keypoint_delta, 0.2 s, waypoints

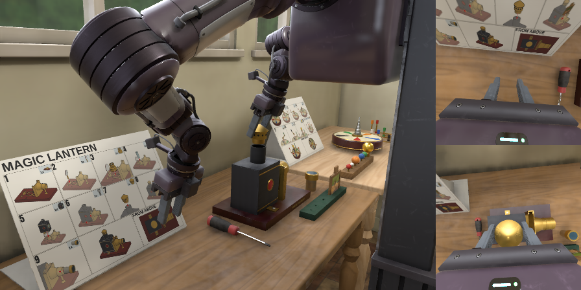R 122 233 1082, -31 92 23, 59 0 80, 57. L -101 358 758, -24 95 21, 59 -3 80, 37. Base. Camera 1292, 0 25 97, 100 -2 0

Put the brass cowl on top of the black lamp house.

R500512499506500508494500492 L500499500501500500501500500 B500500500
